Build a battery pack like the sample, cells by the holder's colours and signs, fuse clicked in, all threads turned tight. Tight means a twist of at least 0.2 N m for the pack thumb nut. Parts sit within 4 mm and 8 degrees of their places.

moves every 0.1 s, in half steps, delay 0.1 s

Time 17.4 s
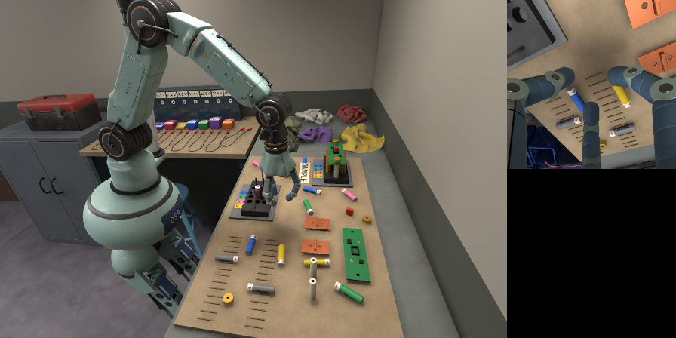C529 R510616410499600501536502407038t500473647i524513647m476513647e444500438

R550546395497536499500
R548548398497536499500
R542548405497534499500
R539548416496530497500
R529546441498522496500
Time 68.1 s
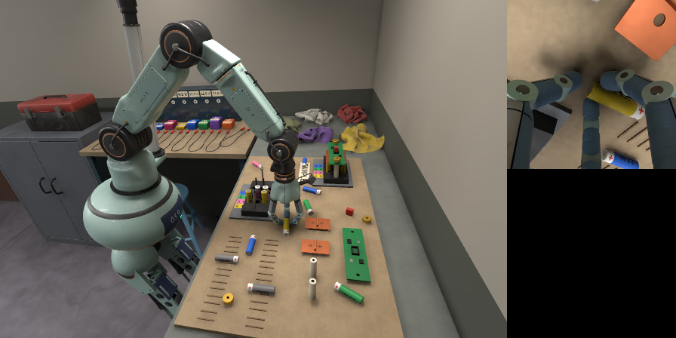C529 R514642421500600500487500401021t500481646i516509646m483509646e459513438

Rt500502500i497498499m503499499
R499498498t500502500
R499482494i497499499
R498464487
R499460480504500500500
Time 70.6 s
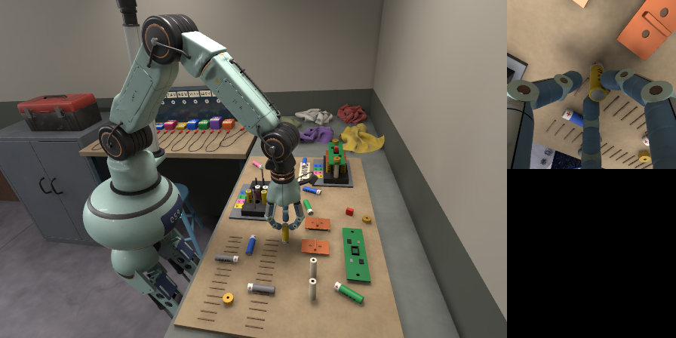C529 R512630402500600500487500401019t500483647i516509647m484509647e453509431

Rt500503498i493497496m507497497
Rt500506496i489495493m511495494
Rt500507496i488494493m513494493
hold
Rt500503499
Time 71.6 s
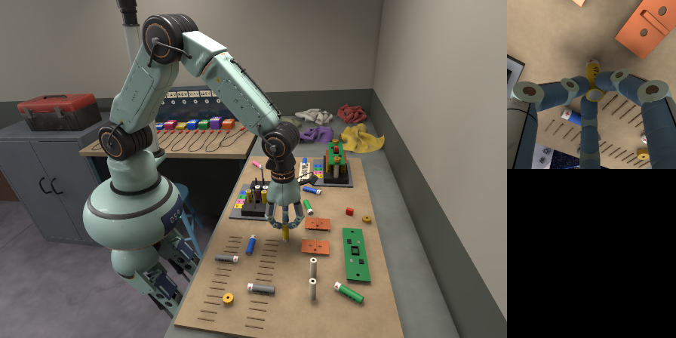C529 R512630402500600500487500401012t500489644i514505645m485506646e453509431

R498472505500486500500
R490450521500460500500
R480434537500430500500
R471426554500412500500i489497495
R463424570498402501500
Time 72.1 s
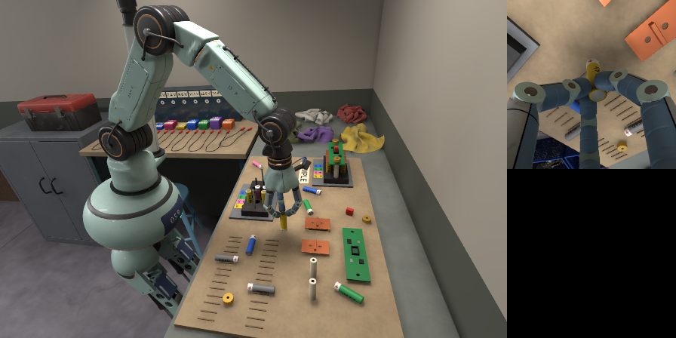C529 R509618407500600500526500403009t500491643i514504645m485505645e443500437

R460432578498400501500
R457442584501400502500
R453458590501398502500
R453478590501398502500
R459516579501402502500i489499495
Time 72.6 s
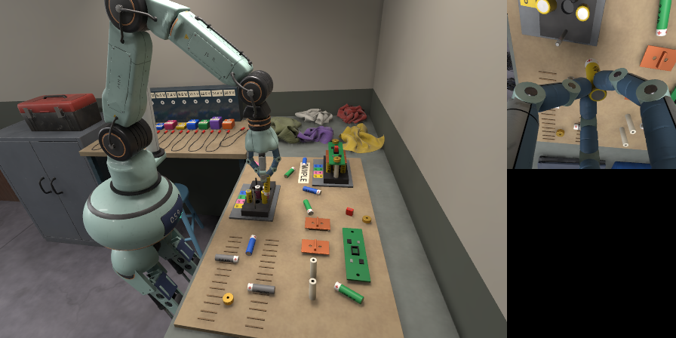C529 R499603427501600499590499456009t500491643i514503645m485505645e429491447

R468548561501412502500
R484556535501438502500
R494548514501464502500
R499532503500484500500
R500518500
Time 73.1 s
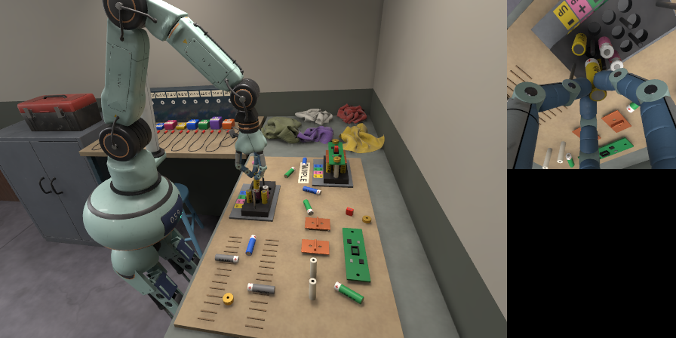C529 R492612441500600500598500522009t500491643i514503645m485505645e428490450

R500508500
hold
hold
R492514497504506489500
R484528495508510480500
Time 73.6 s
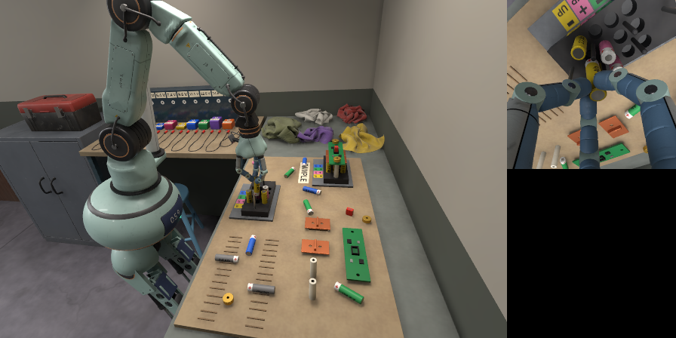C529 R492615441500600500597500524009t500491643i514503645m485505645e430491450

R487530495506512486500
R495524498502512495500
R501518502499512498500i489498495
R501514502500512500500
R498510501
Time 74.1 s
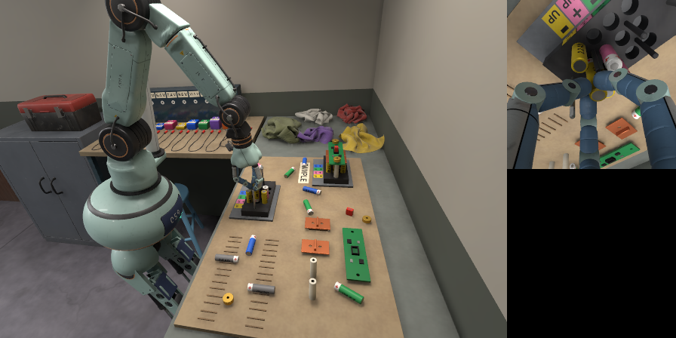C529 R490622440510599502599490512009t500491643i514503645m485504645e430491449

R499508498
Ri490499496
hold
hold
R497496499
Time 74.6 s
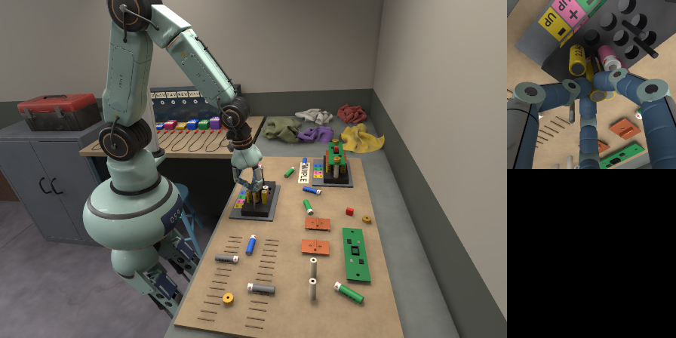C529 R490622441510599503599490510009t500491643i513502644m485504645e430491449

R497486499498500501500
R500478500i489499496
R501476502
R500476500
R500478500
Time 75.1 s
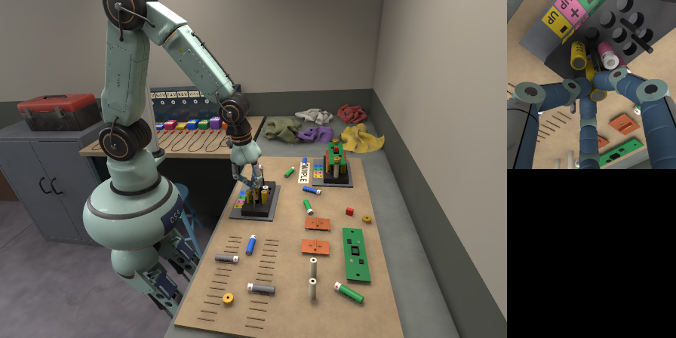C529 R490619440510599502599490510009t500491643i513503644m485504645e427490450

R500486500
hold
hold
hold
R500512500498498496500
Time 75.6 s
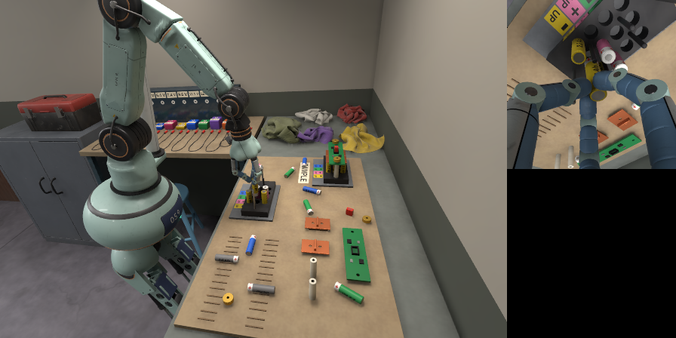C529 R490615440510600502599490510009t500491643i513503645m485504645e425489450

R500524500496496493500
R500528500499496494500
R500526500500496496500
R499520498499496498500
R499514498
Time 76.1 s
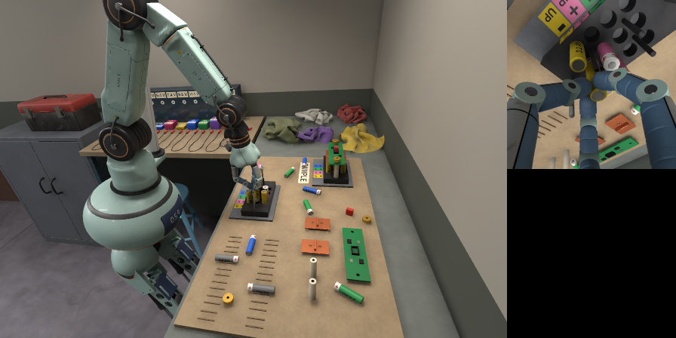C529 R490622440514599501598486514009t500491643i513503645m485504645e428490449

R500510500500498500500
R500508500
Ri491500497
hold
hold
hold
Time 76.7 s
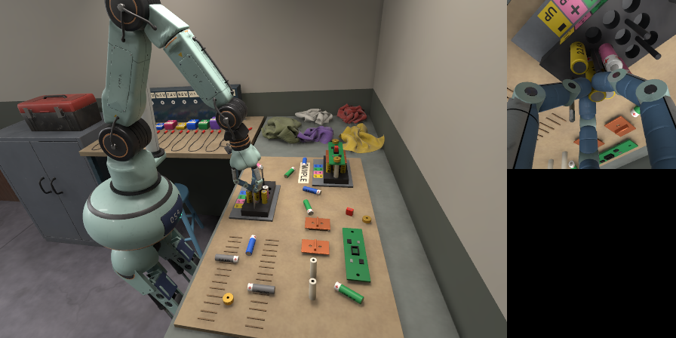C529 R490623440514599502598486515008t500491643i512502644m485504645e429491449

R498496501
R498486501
R500478500t500499500i492501497m511499496
R500474500i491500497m510499496
R500476500
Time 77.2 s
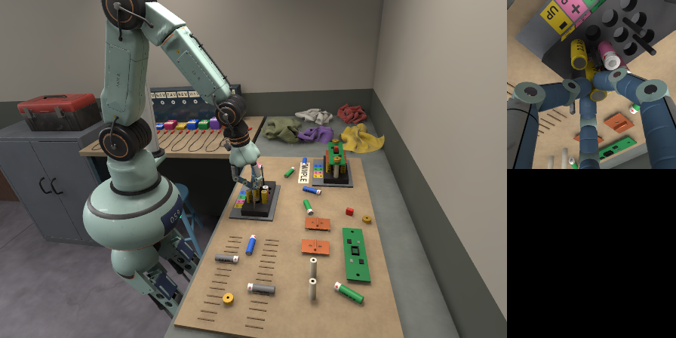C529 R490619440514599501598486515009t500491643i513503645m485504645e427490449

R500478500t500501500i490499496m511498496
Ri489499495m511497495
R500496500
hold
hold
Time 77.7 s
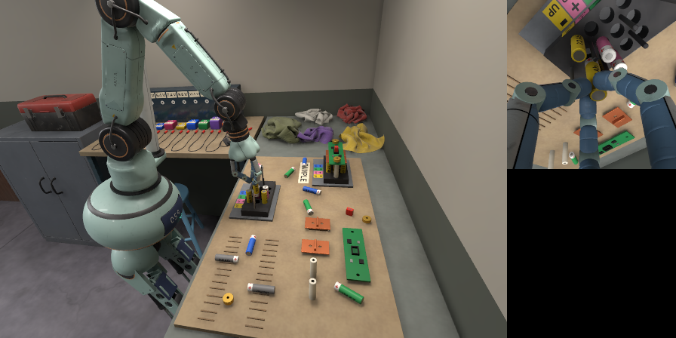C529 R490616440514599501598486515009t500491643i513503645m485504645e423489450

R499510503501504502500
R499522503500506504500
R501526502499508503500
R501524502500508500500
R498520501502508499500
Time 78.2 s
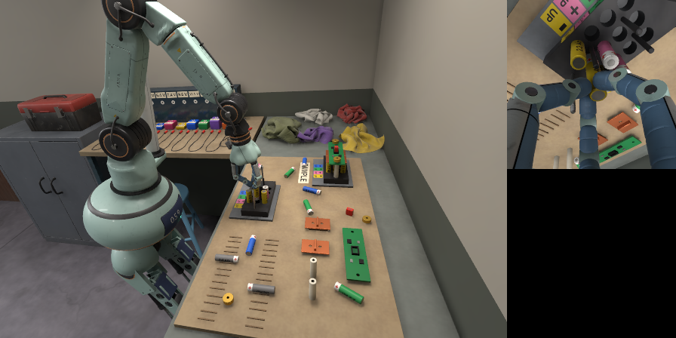C529 R490621441512599501599488510009t500491643i513503645m485504645e428490450

R498514501500508500500
R500510500
Rm512498495
R500506500t500501499i491500497
hold
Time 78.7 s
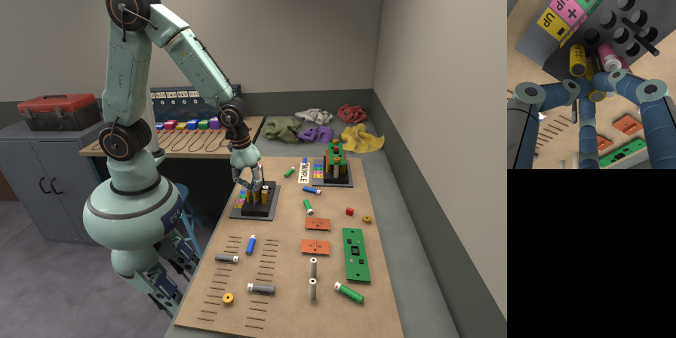C529 R490622441512599500599488506008t500491643i512502643m485503645e429491449

hold
R500504500
R500496500
R500486500
R500478500
R498474501
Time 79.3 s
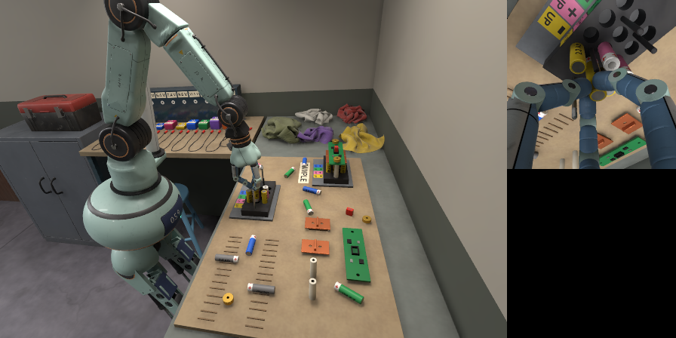C529 R490620441512599500599488506008t500491642i513502644m485504645e427490450

R500474500
R500478500
R500486500
R500496500
hold
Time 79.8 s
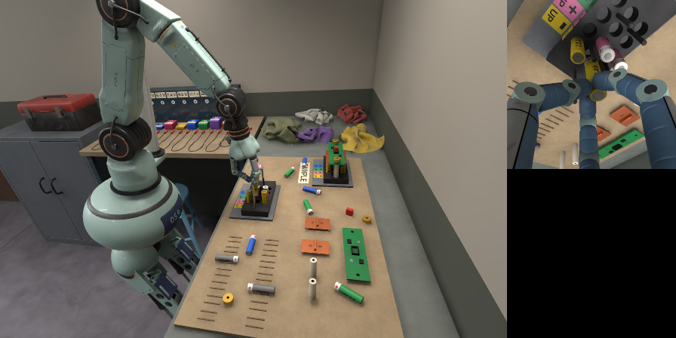C529 R489615441512599500599488506008t500491642i513502644m485504645e423489450

hold
R502512499499496498500i489499496
R502526499498494496500
R502528499498492496500
R500524500499492498500
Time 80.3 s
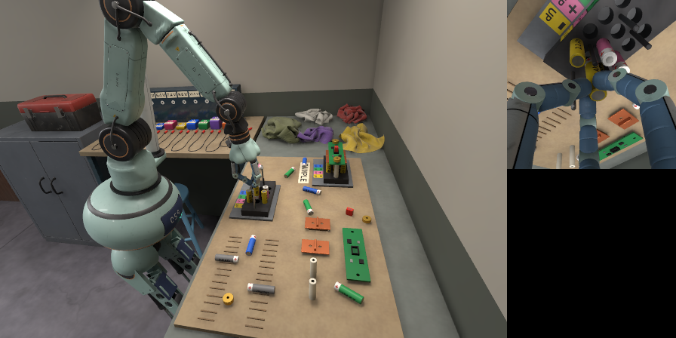C529 R490619441514599500599486509008t500491642i513502645m485504645e426489450

R500520500500492500500
R500514500500492500500t500500501
R500508500
R498508501i490500496
Rt500501499i491499496
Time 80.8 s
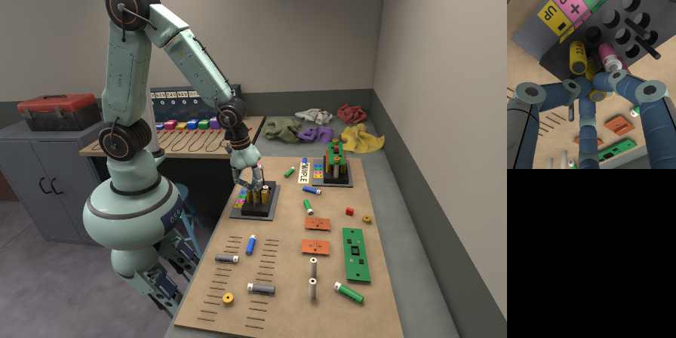C529 R490623441514599500598486515008t500491643i512503645m485503645e429491449

hold
hold
R500502500m511497495
Rt500498501i492499497m510498496
Rt500493502i499502499m504502498
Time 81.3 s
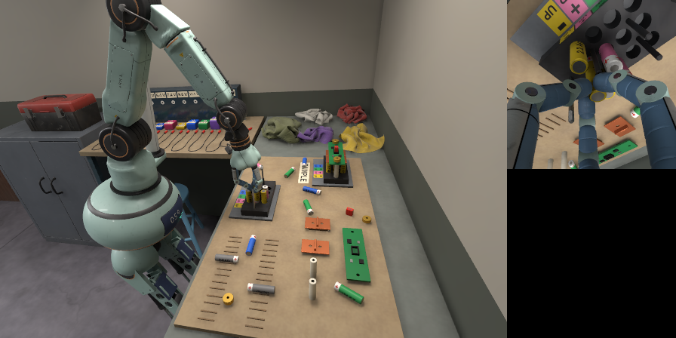C529 R490623441514599501598486515008t500492642i512504644m484503645e430491449

Rt500488504i505506502m497505501
Rt500488503i507507502m496506501
Ri507506502m496507501
Ri504503501m498505501
Rm500503500
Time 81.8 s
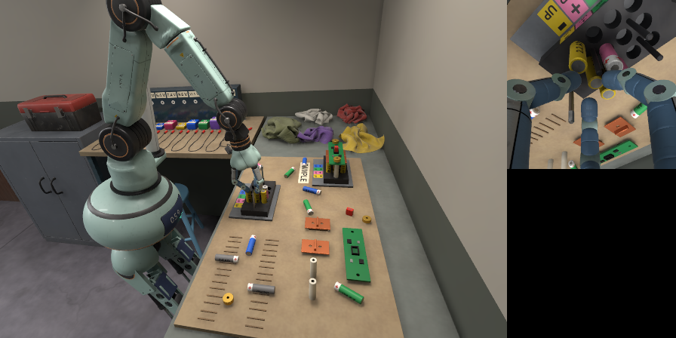C529 R490623441514599500598486515027t500479646i519511647m480510647e430491449

Rt500497501m500501500
R500494500t500497501
R501482502500498500500t500497501
R512474521498490501500t500499500
R529470546499478503500
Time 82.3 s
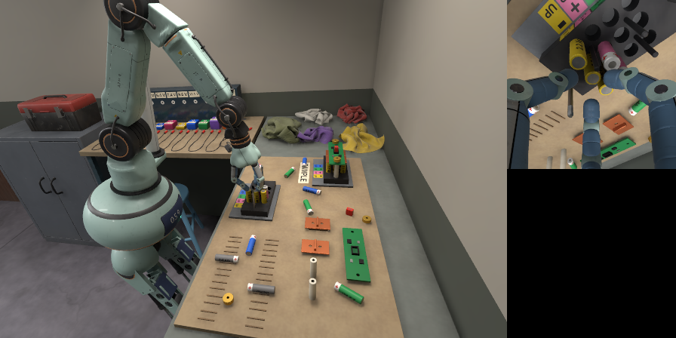C529 R490621441514599500598486517029t500476647i519511647m481511647e428491450

R550476569501466506500t500501500
R563486587499460507500
R568498596497456508500
R569508598499456507500
R569520598499456507500
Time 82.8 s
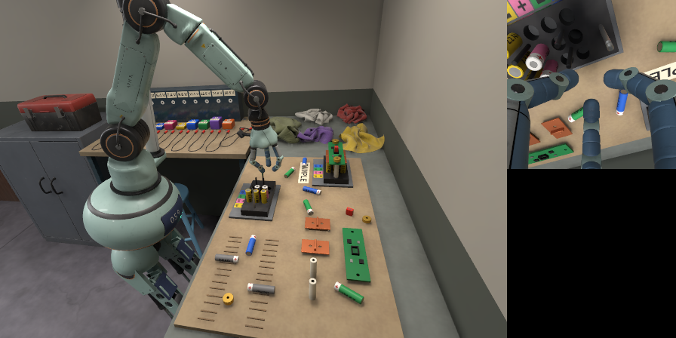C529 R505617463507600502587493549029t500477647i519511647m480511647e435493455

R566530597498456505500
R558544585497456504500
R548558570497460504500
R531560545497470504500
R517554521498482501500
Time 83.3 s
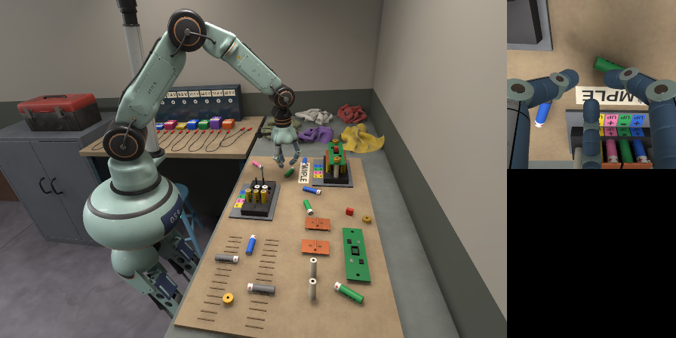C529 R520628485500600500562499579029t500477647i519511647m480511647e455507466

R505538506500492500500
R500522500
R499510498
hold
R500500500
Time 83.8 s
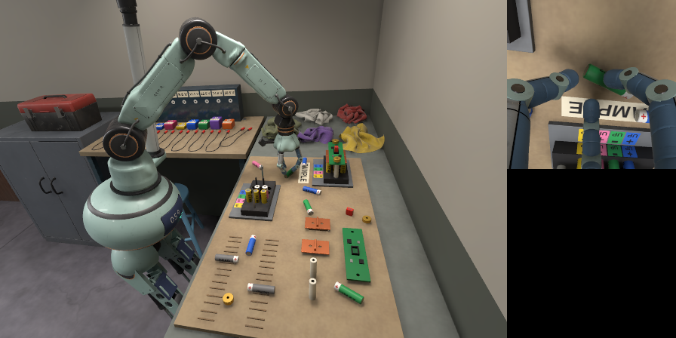C529 R522636487500600500557500582029t500477647i519511647m480511647e460513469

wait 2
R496516497500498500500
R489538492500496500500t500502500i499499500m501500500
R489540492t500505500i496498500m504498500
R494522496t500505500
R498506501t500501500i499499500m501499500
